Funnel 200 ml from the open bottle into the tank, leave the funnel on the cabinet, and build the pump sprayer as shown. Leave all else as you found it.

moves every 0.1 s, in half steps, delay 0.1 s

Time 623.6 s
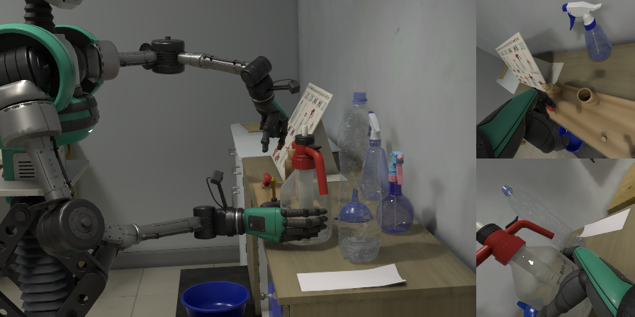C512 R532598578584500555555499416096t516484621i521609622m504608624r487607622l473603603e421584516 L519578654483599497449489415040t515491624i515416625m506456574r490460566l479461559e449516688

Rt498504501i500496502 L503556602504466508500e490522512
Rt499510503i500495502m500498501l499500500 L507554600504468506500e494522506
Rt500514504i500493503m500497501l500501500 L509556596506468506500e498524498
Rt500512503i499493502 L511546582506474506500e504520490
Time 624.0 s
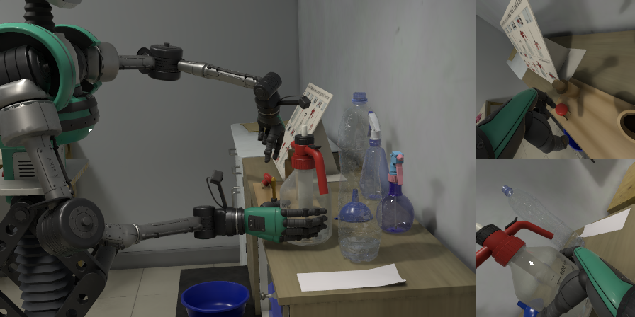C512 R532598578584500555555499416096t515484621i521608623m504607624r487606622l472603603e421584516 L519589675479598495471488405040t515491624i515416625m506456574r490460566l479461559e446520691

Rt500509502i500494502m500499500l500499500 L508538562504480504500e508516488
Rt500505501i500495501l500501499 L505522538504488502500
Rt500502500i500497501m500499500l500502499
Rt499500500i500497501m500499500r500497501l500504498
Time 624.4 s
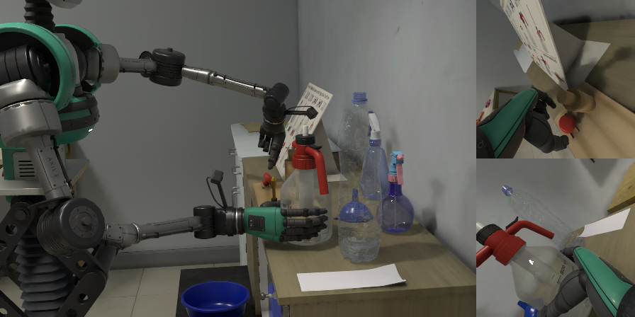C512 R532598578584500555555499416096t515485621i521609622m504608624r487607622l472604602e421583516 L520596687476597494484490402040t515491624i515416625m506456574r490460566l479460559e448524689

Rt500501500i500497501 L500500498
Rt501505501i500495501m500499500l500499501 L500500500
Rt501507502
Rt501508502m500498500
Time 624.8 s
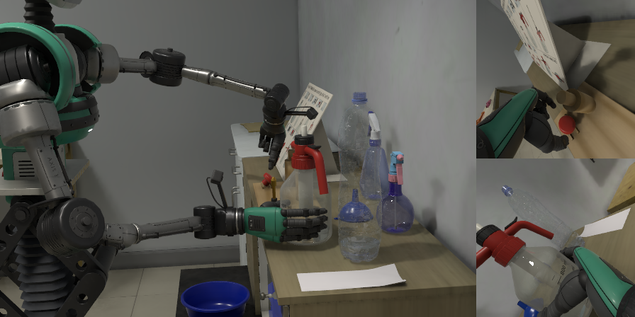C512 R532598578584500555555499416096t515484620i521608622m504608624r487607622l472606601e421583516 L520596687476597495484491402040t515491624i515416625m506456574r490460566l479460559e448524689

Rt501512503i499493503m500497501r500496501 L496512498
Rt501513503i499492503m500496501 L490534496500502500500
Rm500495501r500495501 L486546496
Rt500509502i500492503m500496501 L488544498
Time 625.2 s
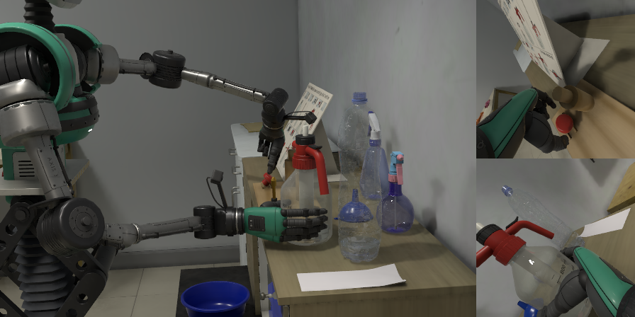C512 R532598578584500555555499416096t515486621i521609622m504608624r487608622l472605602e421583516 L519601686476597495483491402040t515491624i515416625m506456574r490460566l479460559e448525689

Rt500507501i500494502 L492528498
Rt500505501m500497500 L496512498
Rt500503500i500495501m500498500r500497501
Rt499502500r500496501 Lt500498500i500501500
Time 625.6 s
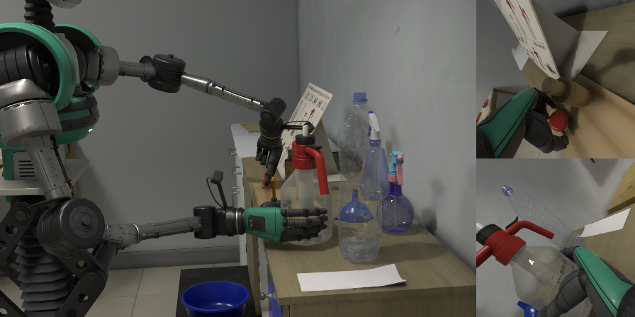C512 R532598578584500555555499416096t515485621i521609622m504608624r487607622l472605602e421583516 L517606686476597495483491402040t515491624i515416625m506456574r490460566l479461559e447528689

Rt500504501i500495502 Lt500493500i500507500
Rt500509503i500494503m500497501 Lt500487500i500512500
Rt501515504i500491503m500496501r500495501 Li500512500
Rt501514504 L500500500t500501500i500501500
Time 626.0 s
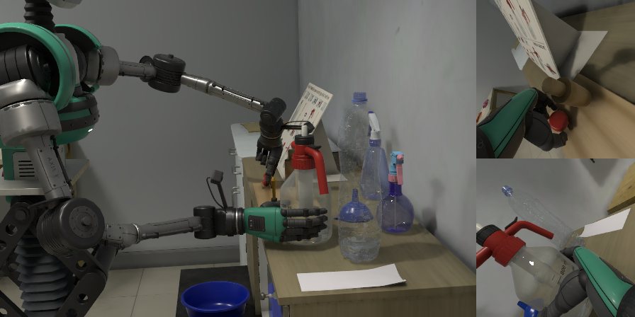C512 R532598578584500555555499416096t514484621i521609623m504608624r487607622l472605602e421583516 L517606686476597495483491402028t515482624i515424625m506456574r490460566l479460559e447528689

Rt501510502i499493502m500497500r500496501 Lt501492499i501509499m500500498r500500499l500500499
Rt501506501i499496501m500498500r500497501 Lt502480495i503521495m500500497r500500497l500500497
Rt501504500i500497501m500499500 Lt503466490i504533489m500500497
Rt500502500i500497501r500496501 Lt503468490i504531489m500500497r500500497l501499497
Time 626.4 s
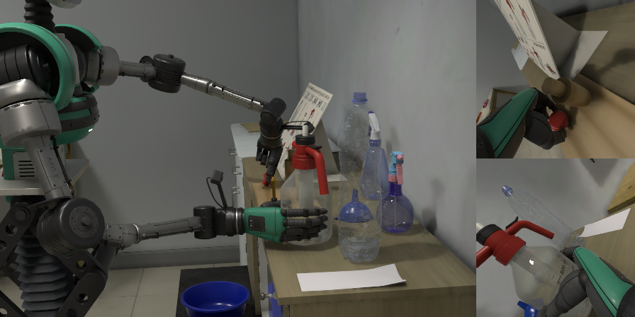C512 R532598578584500555555499416096t515485621i521609622m504608624r487608621l472605602e421583516 L517606686476597495483491402021t515479624i516429625m506456572r490460564l478460558e447528689

Rt500503501i500495502m500497501r500495501 Lt503468490i505531489m500500497r500500497l501499498
Rt500508503i500493503m500496501 Lt502471491i505528490m500500497l501499498
Rt501512503i500492503 Lt502474492i505525492m500500497r500500497l500500498
Rt501511503i500493502 Lt501478494i504521494m500500497l500500498
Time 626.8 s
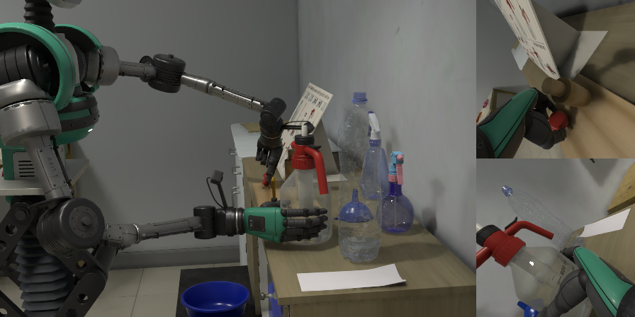C512 R532598578584500555555499416096t514484621i521609623m504607624r487607622l472605602e421583516 L517606686476597495483491402020t515478624i514430625m506456569r490460561l479459555e447528689

Rt501506501i500496501m500499500 Lt501483496i503517496m500500497r500499497l500500498
Rt500502500i500497501m500499500r500497501 L498486500t501485496i501516496m500500497l500499498
Rt499500500i500498501m500499500r500498501 L494466498t501485497i501515497m500500497r500499498l500499498
Rt499501500i499497501r500497501 L494452486498504496500t501486497m500499498
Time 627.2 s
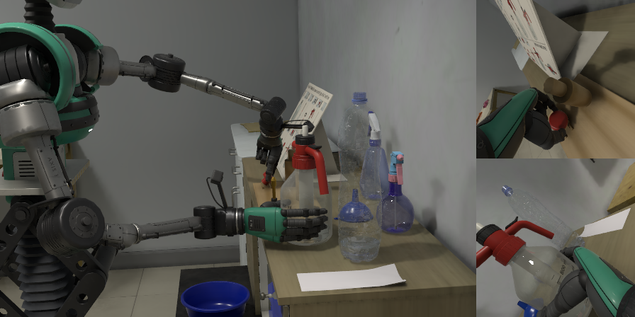C512 R532598578584500555555499416096t515484621i521609622m504608624r487607621l472605602e421583516 L517604686476597495483491402021t515478624i516429625m506456565r490459558l479459552e447528689

Rt500505501i499495501m500498500 L497448464494508492500t501484497i501516496m500499498r499499499
Ri500496501 L500448438490512488500r499499499e489474516
Rt501506502i500496502m500497501 L505444414487516482500t502484497
Rt501510503i500494503m500496502r500496501 L507442402487518480500t502485497i502514497r500499499
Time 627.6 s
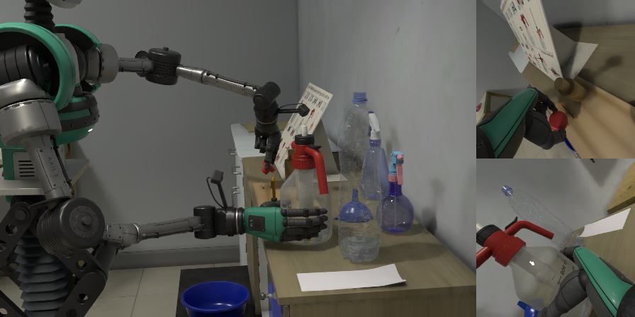C512 R532598578584500555555499416096t514484621i521609622m504608624r487607622l472605602e421583516 L517594677483598492476488404022t515479624i515430625m506455563r490458557l478458551e445523693

Rt501513503i500491503m500495501r500495501 L507438400489518480500t501486497i502513497
Rt501511503i500492503m500496501 L509436400491518482500
Rt501507502i500494502m500497500r500497501 L511434402491518484500t501487497i502512497e515476484
Rt500503501i500496502m500498501 L511436402491518484500t501486497i502513497e521474477
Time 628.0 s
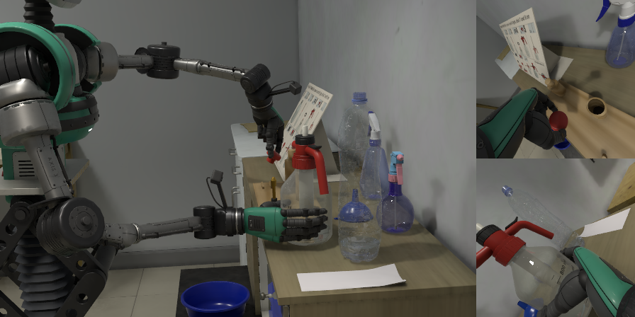C512 R532598578584500555555499416096t515485621i521609622m504608624r487607621l472605602e421583516 L520582659495599487463486408022t515479624i515429625m506455562r490457556l478458551e445520693

Rt500502500i500497501m500498500r501498501 L511434402493516484500
Rt500501500m500499500 L509434402493516484500t501483496i502516496
Ri500497501 L511432404494516486500t501482496i502517496
Rt500501500r500498500 L511434402494518486500
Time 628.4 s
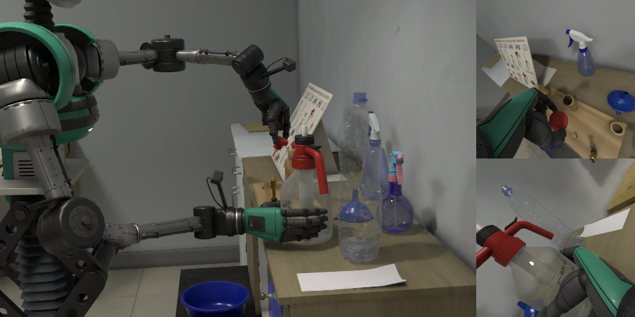C512 R532598578584500555555499416096t515484621i521609622m504608624r487608622l472605602e421583516 L524567636506598481449487415022t515479624i516429625m506455562r490457556l478458551e450515687

L513434402495518484500e525476457
L513438402493516484500e524472455
Rt501503501i500496501 L513438400492516486500
Rt501505501 L511444398492518486500
